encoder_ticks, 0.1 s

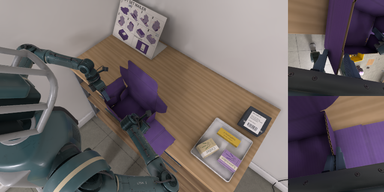R joints 44 35 -78 115 17 -84 81, 439 -115 871, 54 -4 -84, -8 -100 0, 3. L joints 67 57 -82 120 84 -65 54, 377 136 960, 1 -41 -91, -12 -91 40, 41. Torso joints 471. Base. Camera 126 -406 1811, 39 38 -84, 68 -74 -2
2544,2452,1160,3353,2246,1090,2971,3,2809,2697,1112,3419,3005,1312,2657,41,471,0,0,2048

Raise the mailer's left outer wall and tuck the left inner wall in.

2543,2451,1159,3354,2244,1087,2973,1,2799,2722,1112,3449,2982,1332,2667,40,472,0,0,2048
